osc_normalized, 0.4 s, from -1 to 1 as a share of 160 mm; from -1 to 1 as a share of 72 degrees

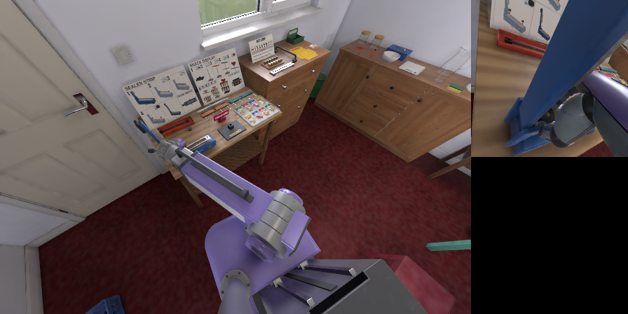R 635 218 88, 10 8 -99, 88 -46 5, 23, tips 13 27 122, 24 65 122, 6 66 122, -8 30 71, -17 30 61. Base. Camera 19 142 831, 49 -23 -84, -43 -90 0

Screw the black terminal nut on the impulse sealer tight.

[-0.005, -0.001, -0.006, 0.001, 0.005, 0.485, 0.33, -0.001, -0.034, -0.005, 0.000, 0.027, 0.001, 0.000, 0.025, -0.001, 0.000, 0.000, 0.000, 0.000, 0.000, 0.000, 0.000, 0.000, 0.000]
